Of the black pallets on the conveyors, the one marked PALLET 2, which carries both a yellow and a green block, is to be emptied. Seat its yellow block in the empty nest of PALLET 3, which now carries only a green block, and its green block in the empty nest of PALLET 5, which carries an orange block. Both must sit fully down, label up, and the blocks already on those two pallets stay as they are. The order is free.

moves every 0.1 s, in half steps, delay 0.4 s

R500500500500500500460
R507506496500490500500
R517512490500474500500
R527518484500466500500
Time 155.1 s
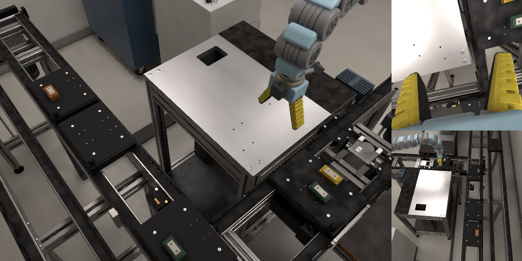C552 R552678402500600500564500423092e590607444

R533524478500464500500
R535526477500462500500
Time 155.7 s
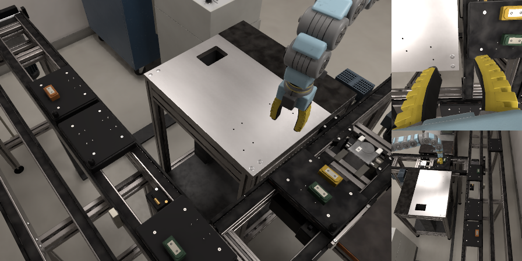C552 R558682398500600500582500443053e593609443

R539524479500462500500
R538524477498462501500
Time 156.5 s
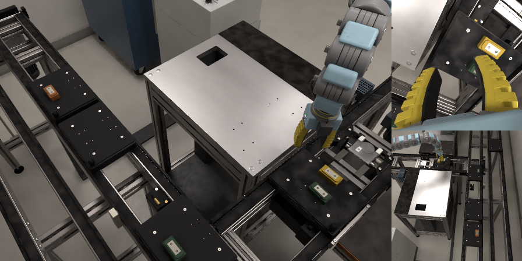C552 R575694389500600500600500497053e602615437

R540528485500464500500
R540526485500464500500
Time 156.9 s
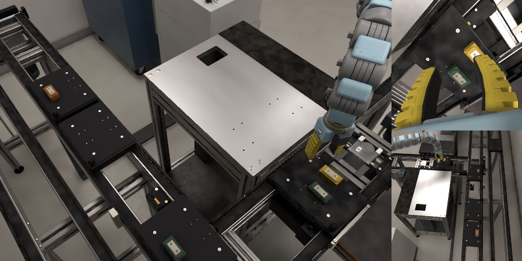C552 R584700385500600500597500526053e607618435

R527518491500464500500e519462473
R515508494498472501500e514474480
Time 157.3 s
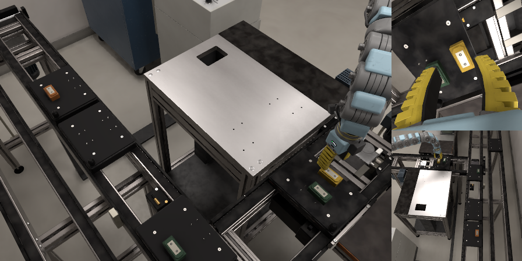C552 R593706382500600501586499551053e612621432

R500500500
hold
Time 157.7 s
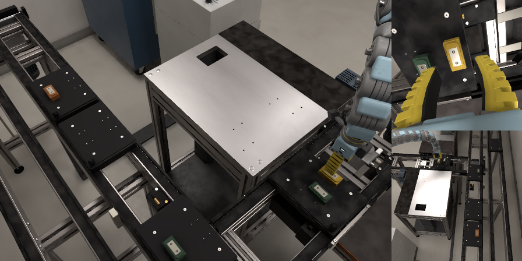C552 R596708381500600500576500564053e615616427

R497538499
R497544499
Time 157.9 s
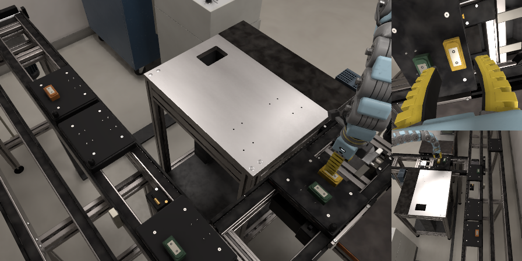C552 R596708381500600500577500564053e615616427

R497542499
R498540501
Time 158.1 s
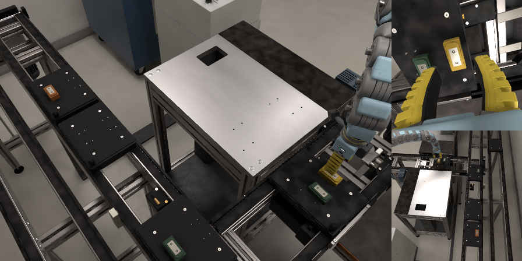C552 R596709381500600500577500564053e615616427

R500538500
R499528498
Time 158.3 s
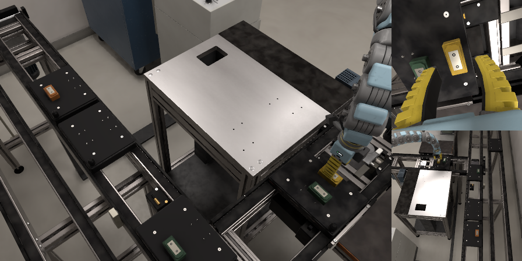C552 R596714381500600501577499564053e614618426

R499516498498502501460
R500508500498500501460
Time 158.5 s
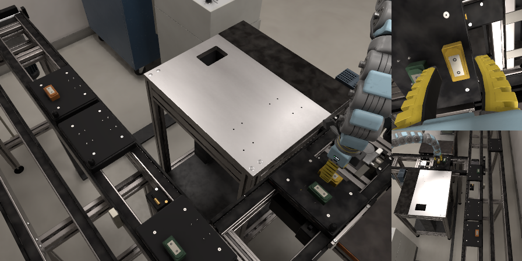C552 R595718381500600501577499564053e614621425

R500506500498500501460
R498502501500500500460
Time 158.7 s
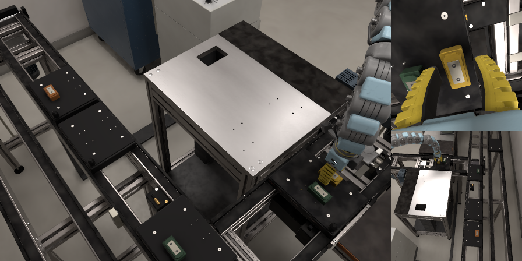C552 R595723381501600501577499564053e614624424

hold
R501504502
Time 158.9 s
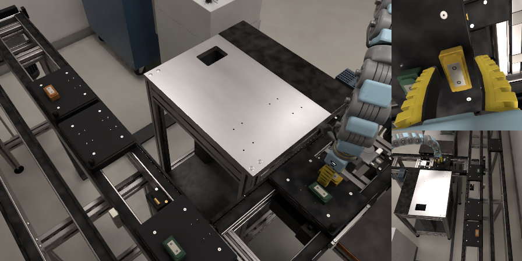C552 R595724381500600500577499564048e613625423

hold
hold
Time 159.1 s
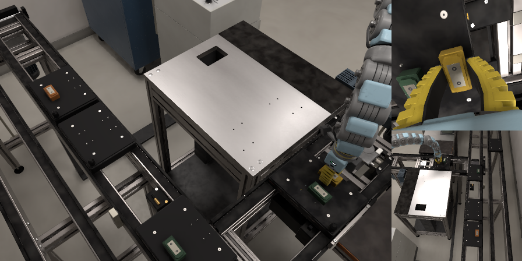C552 R595724381500600500577500564029e614626423

hold
R501492502
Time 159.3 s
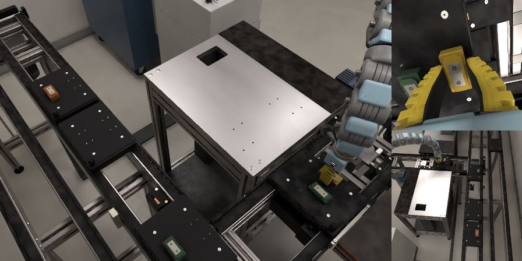C552 R595724381500600500577500564029e613626423

R501480502
R499464498
R495454496
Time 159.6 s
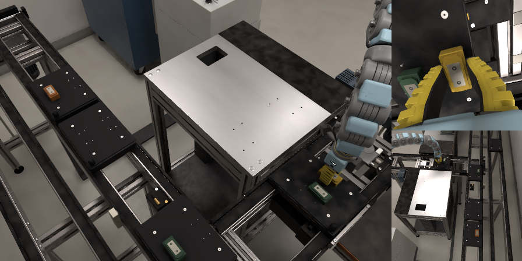C552 R595724381500600500577500564029e613626423

R475454485500492500500
R454460474500482500500
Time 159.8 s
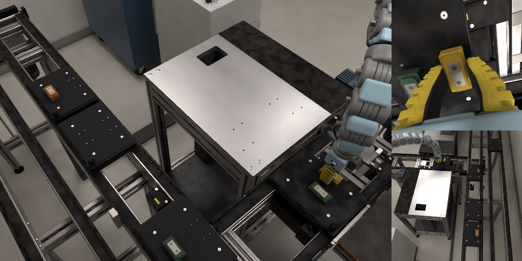C552 R595723381500600500577500564029e613625424

R450474471502482499500
R458488476500486500500
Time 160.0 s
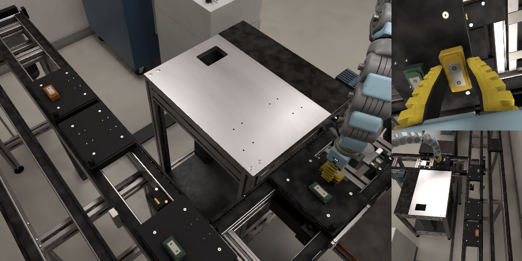C552 R595718381500600500577500564029e614622424

R477496488
R492500498
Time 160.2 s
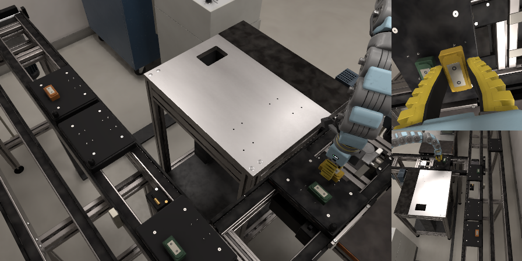C552 R591713379500600500574500567028e613620424

hold
hold
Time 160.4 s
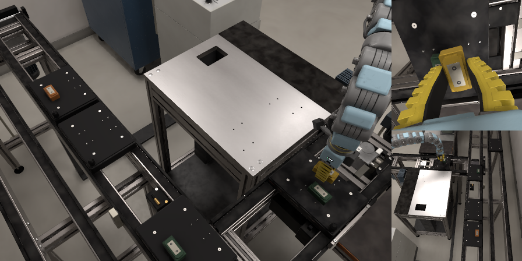C552 R586711375501600500569499572028e610621422

hold
B505500499
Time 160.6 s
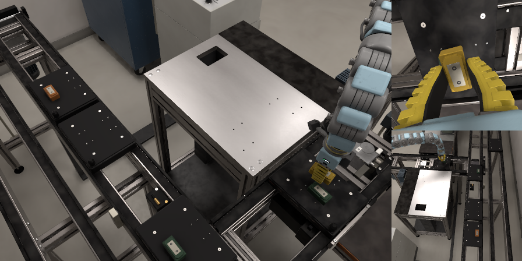C552 R584710375500600500568500573028e608623421

B515500497
B526500494
B536500492
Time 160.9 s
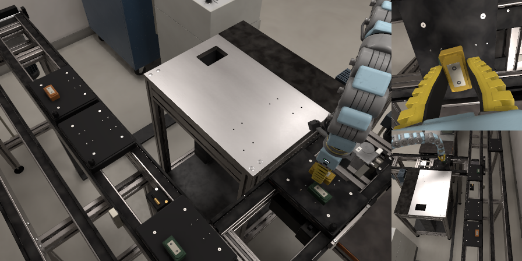C552 R584710375500600500568500573028e608622421

B545500490
B552501488
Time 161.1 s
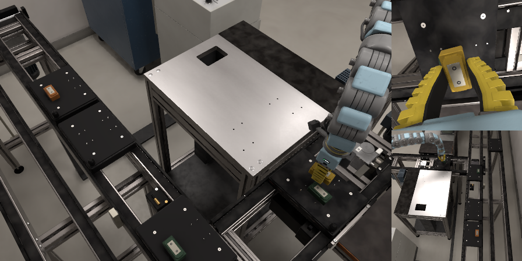C552 R584711375500600500568500573028e608622421

B558502487
B562502486
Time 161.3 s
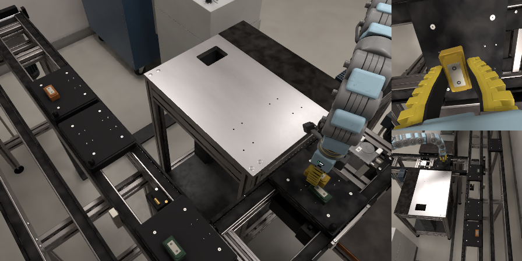C552 R578711372500600500569500573028e603622419

B565503485
B566504485
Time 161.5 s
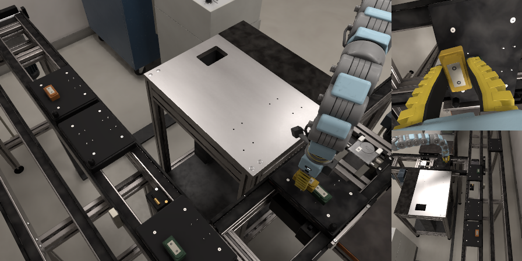C552 R569711368500600500570500572028e594622414

B564504485
B561504486
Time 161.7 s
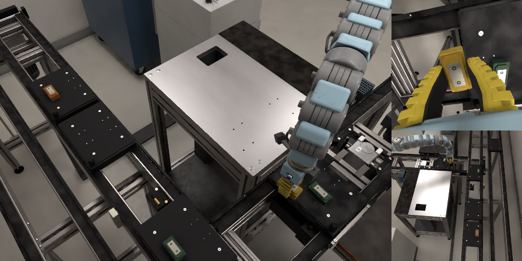C552 R556711363500600500571500570028e582622408

B557505487
B551506489
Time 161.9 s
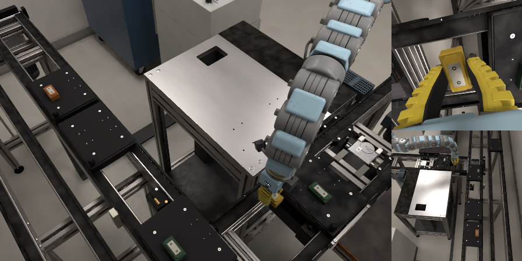C552 R542710357500600500573500569028e569622401

B543505490
B534504492
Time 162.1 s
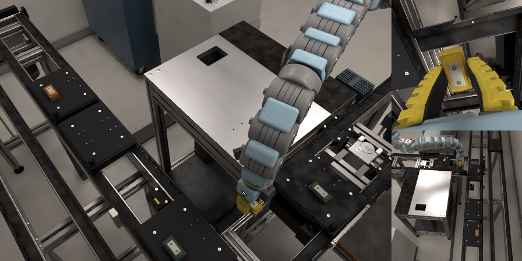C552 R527710350500600500574500567028e556622395

B524503494
B514502497
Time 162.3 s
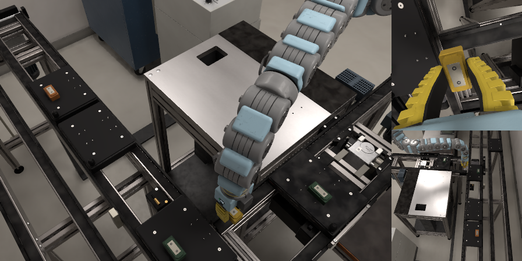C552 R514710345500600500576500565028e544623389

hold
hold
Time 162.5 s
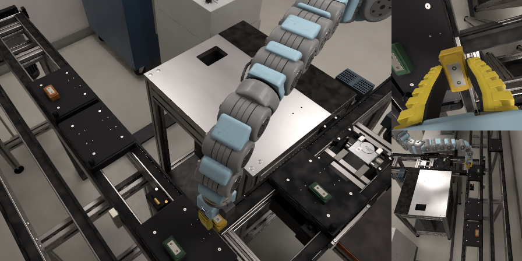C552 R505710340500600500577500564028e535623384

hold
hold
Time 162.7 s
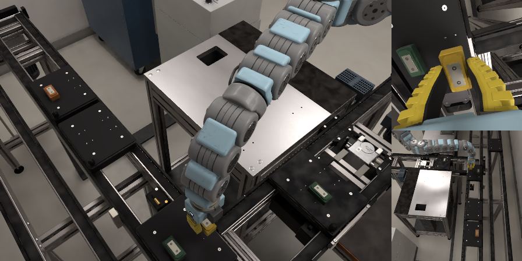C552 R499710338500600500577500563028e530623381

hold
hold
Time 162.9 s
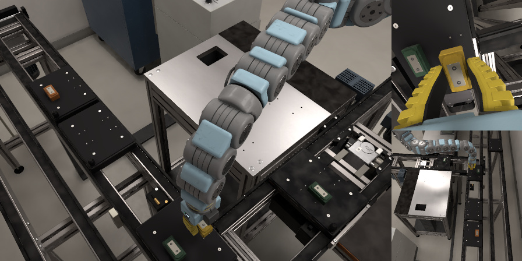C552 R498710338500600500577500563028e528623381

hold
hold
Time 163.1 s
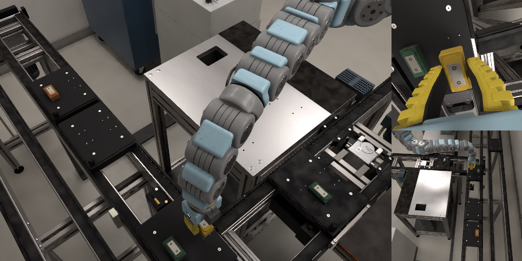C552 R498710338500600500577500563028e529622381

hold
R498520508
R497538514
R498546513500498500500
R497542507
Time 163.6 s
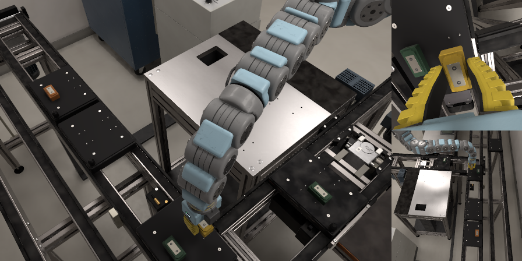C552 R498710338500600500577500563028e529622381

R499532503
R501524502
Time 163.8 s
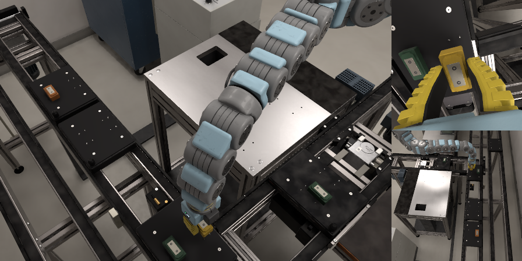C552 R498713339500600500577500563028e528623381

R499518503
R500514500
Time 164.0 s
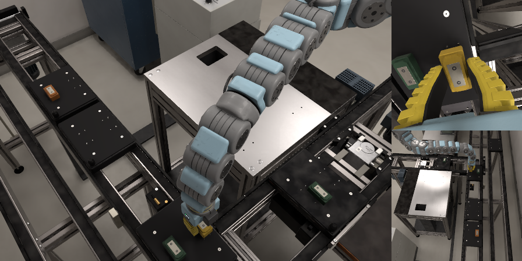C552 R498719340501600501577499564028e528627381

R502512499
R502512499
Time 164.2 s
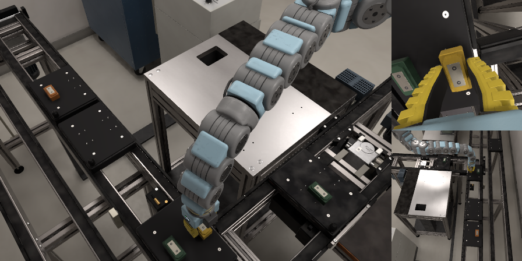C552 R498722340500600500577500564028e528630381

hold
hold
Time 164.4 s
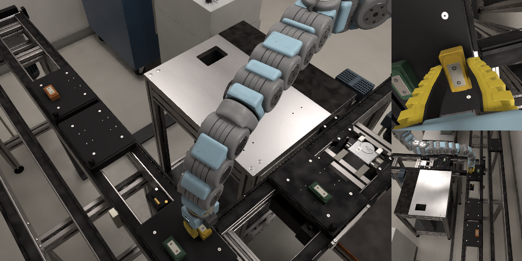C552 R497724341500600500577500564028e528631381

hold
R500502500500500500527
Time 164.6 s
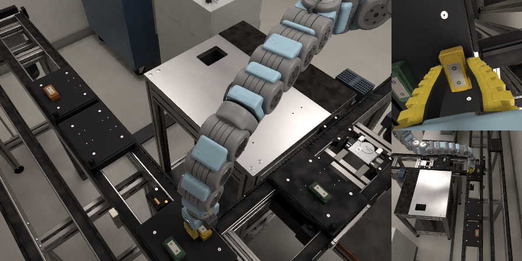C552 R498725341500600500577500564028e528633381

hold
R500502500
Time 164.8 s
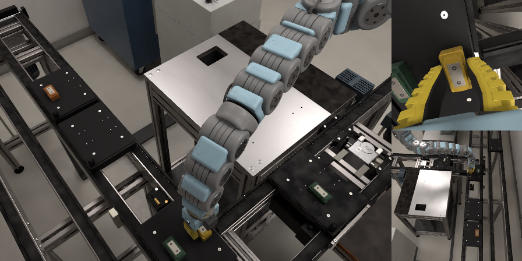C552 R497725341500600500577500564029e528633381

hold
R500492500
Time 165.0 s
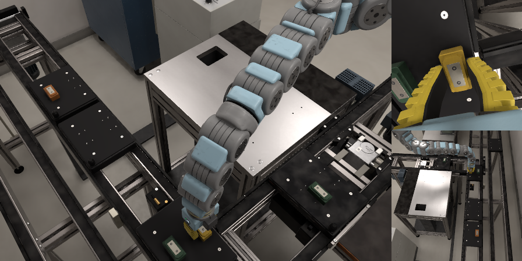C552 R497725341500600500577500564029e528633381

R500480500
R500464500
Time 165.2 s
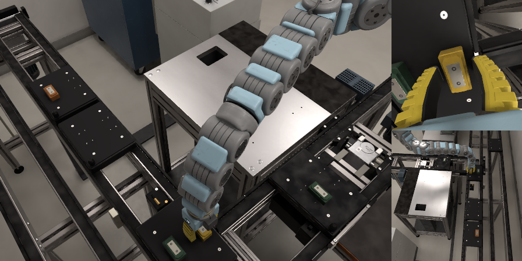C552 R498726341500600500577500564052e528633380

R500452500
R504448511504506502500
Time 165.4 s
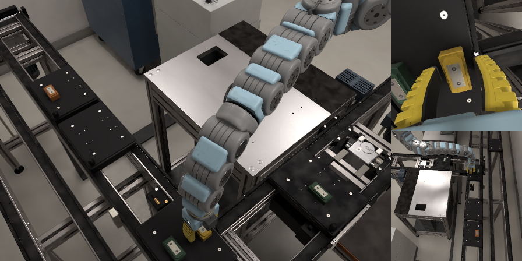C552 R498726341500600500577500564052e528633380

R512454532514514508500
R523470549521520511500e530462508
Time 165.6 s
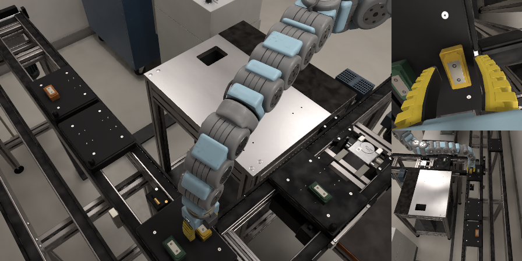C552 R498723341500600500577500564052e528631381

R531478551521520511500e535478507
R534492557522522510500e535480496
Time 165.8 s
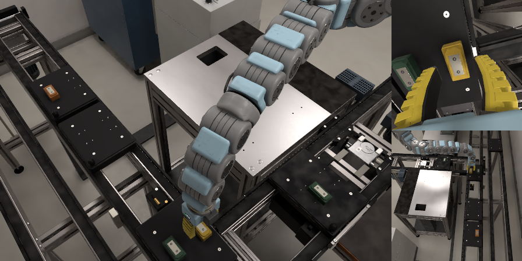C552 R498717341499600500577501564052e528627381

R521494555523522512500e530480484
R511494545520518509500e520488486
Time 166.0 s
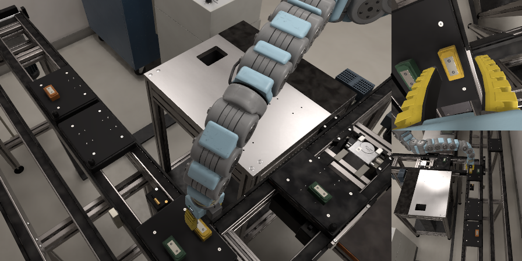C552 R499712345495600506581501559052e530620382

R505496520
hold
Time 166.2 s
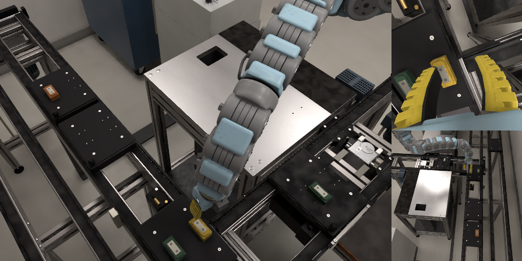C552 R503711351491599514585500552052e534617383

hold
hold
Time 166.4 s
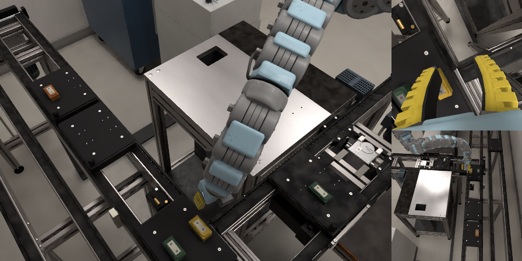C552 R505710357488597522589501545052e538615382

B497499502
B488498507
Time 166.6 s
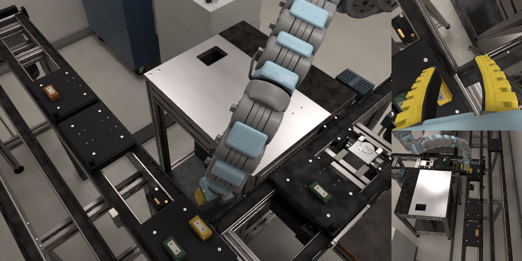C552 R505710358488596525590500543052e539614382

B475497514
B463495520
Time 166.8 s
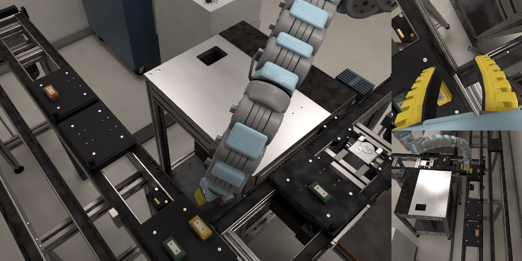C552 R505710358488596525590500543052e539615381

B453494526
B445495530
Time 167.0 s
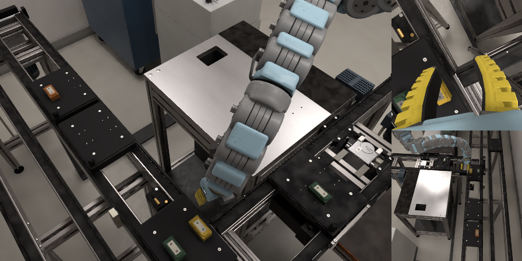C552 R506710358488596525590500544052e539615381

B440496533
B439496534
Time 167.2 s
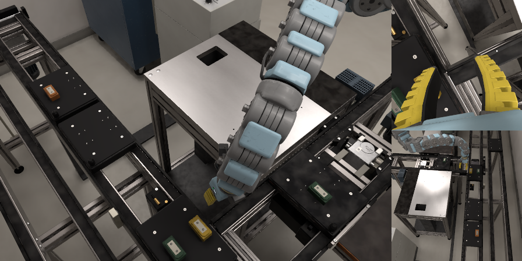C552 R514710359487596525589500546052e545615382

B439498534
B443500532
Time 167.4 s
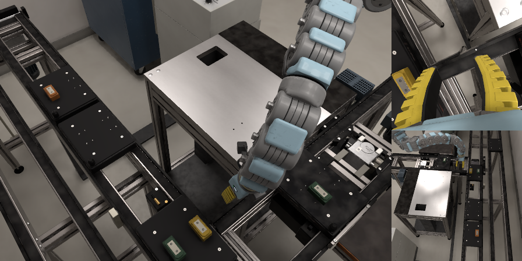C552 R527710360486596524587500550052e556615385

B450501529
B459502523
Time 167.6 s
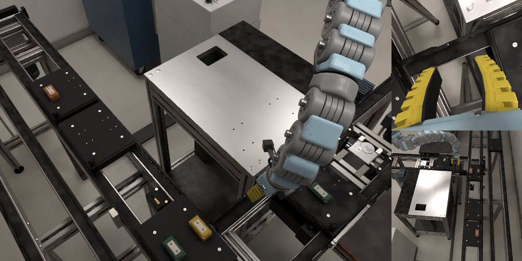C552 R544710362485596524584500554052e571615388

B470503517
B483502510
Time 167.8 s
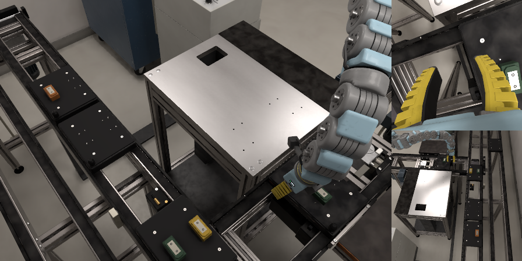C552 R561710364484596523581500558052e586615392

hold
hold
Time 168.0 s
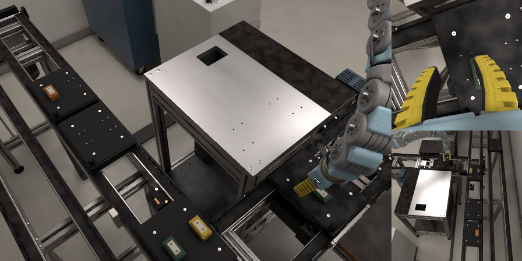C552 R575710366483596522579500562052e600615395

hold
hold
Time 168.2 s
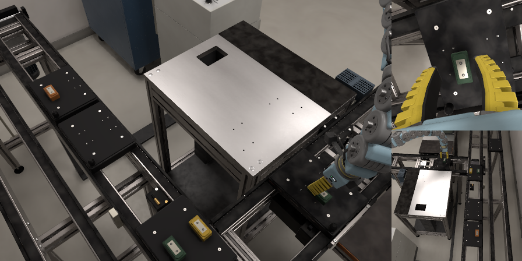C552 R583710367482596522577500564052e608615397

hold
R503524498500506500500
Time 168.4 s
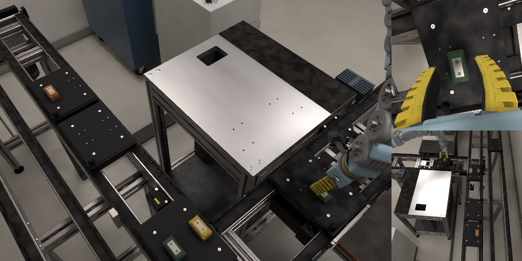C552 R583710368482596522577500564052e610614398

R505548497500510500500
R506552499500506500500
